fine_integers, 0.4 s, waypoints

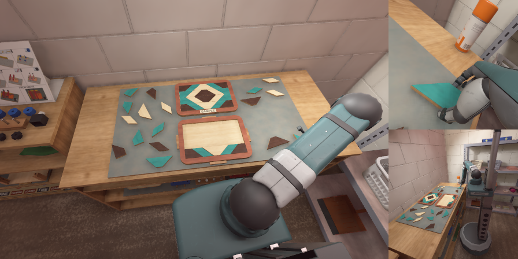R 334 -545 28, 22 4 -98, 14 -99 -1, 32, tips 16 16 124, 15 81 125, 6 44 63. Base. Head -13 57. Camera 8 158 906, 53 -12 -84, -22 -98 0
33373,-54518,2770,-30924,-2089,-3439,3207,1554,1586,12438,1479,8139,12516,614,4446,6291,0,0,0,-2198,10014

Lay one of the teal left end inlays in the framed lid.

33568,-54562,2770,-30641,-5852,-702,1650,1476,2416,12341,1568,7201,12447,615,4448,6281,0,0,-2,-2190,10004
